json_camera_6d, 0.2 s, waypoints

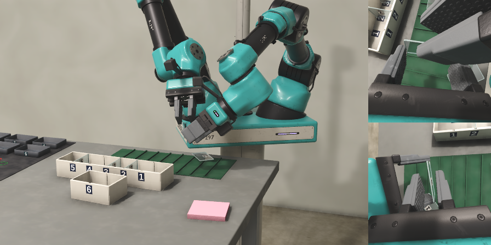R 2 -16 1410, -3 85 -52, -97 9 21, 22. L 22 31 1402, -78 60 18, 23 1 97, 69. Camera 445, 0 -97 -24
{"right": {"position": [0.002, -0.016, 1.410], "rotation": [-0.220, -0.515, -0.829, -0.975, 0.086, 0.205], "gripper": 0.022}, "left": {"position": [0.022, 0.031, 1.402], "rotation": [-0.584, -0.798, 0.149, 0.231, 0.013, 0.973], "gripper": 0.069}}

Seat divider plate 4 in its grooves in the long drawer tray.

{"right": {"position": [0.002, -0.007, 1.406], "rotation": [-0.221, -0.514, -0.829, -0.975, 0.087, 0.206], "gripper": 0.022}, "left": {"position": [0.022, 0.031, 1.402], "rotation": [-0.584, -0.798, 0.149, 0.231, 0.012, 0.973], "gripper": 0.063}}
